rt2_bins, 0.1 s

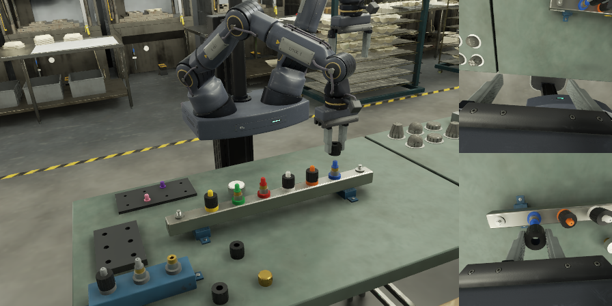R 579 44 981, -1 0 -100, 0 -100 0, 33. L 395 208 1185, 0 0 -100, 0 -100 0, 110. Base. Camera 1429 -552 1437, -86 29 -41, 34 94 -7

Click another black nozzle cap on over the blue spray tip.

0 128 128 128 128 128 128 204 128 128 128 128 128 128 0 128 128 128
